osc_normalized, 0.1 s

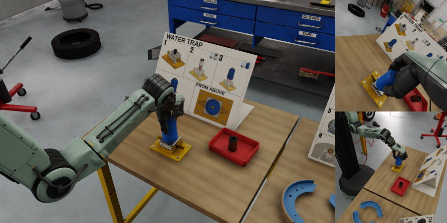R 636 32 121, 0 0 -100, 89 45 0, 46, tips 19 24 149, 30 88 150, 8 89 150, -13 52 67. Camera 76 -555 824, 54 57 -62, 68 -73 -7

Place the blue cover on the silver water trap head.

[-0.004, 0.003, -0.001, -0.004, 0.003, -0.195, 0.45, 0.000, 0.000, 0.000, 0.000, 0.000, 0.000, 0.000, 0.000, 0.000, 0.000, 0.000, 0.000]
